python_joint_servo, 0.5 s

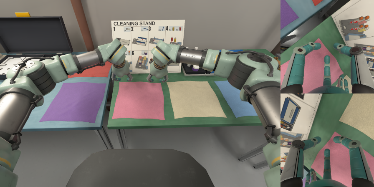R joints 86 21 -94 82 -142 87 43, 655 -93 52, 42 -2 -91, -91 3 -42, 39, tips 0 -27 146, 24 14 147, -24 14 147. L joints 82 21 -86 81 -146 91 33, 661 93 53, 42 -2 -91, 91 -3 42, 40, tips 0 28 147, 24 -14 147, -24 -14 147. Torso joints 350. Base. Head 0 48. Camera 106 0 533, 66 0 -75, 0 -100 0
right.servo_j([1.509, 0.361, -1.649, 1.432, -2.471, 1.527, 0.745])
right.gripper.move(0.039)
right.move_thumb(0.000, -0.027, 0.146)
right.move_index(0.024, 0.014, 0.147)
right.move_middle(-0.024, 0.014, 0.147)
left.servo_j([1.425, 0.368, -1.497, 1.405, -2.555, 1.593, 0.576])
left.gripper.move(0.040)
left.move_thumb(0.000, 0.028, 0.147)
left.move_index(0.024, -0.014, 0.147)
left.move_middle(-0.024, -0.014, 0.147)
torso.move(0.350)
base.move(0.000, 0.000, 0.000)
head.move(-0.001, 0.838)

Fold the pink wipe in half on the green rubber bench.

right.servo_j([1.495, 0.357, -1.650, 1.419, -2.478, 1.513, 0.747])
right.gripper.move(0.040)
right.move_thumb(0.000, -0.028, 0.146)
right.move_index(0.024, 0.014, 0.146)
left.servo_j([1.408, 0.367, -1.496, 1.394, -2.562, 1.576, 0.577])
left.move_thumb(0.000, 0.029, 0.147)
head.move(0.000, 0.838)
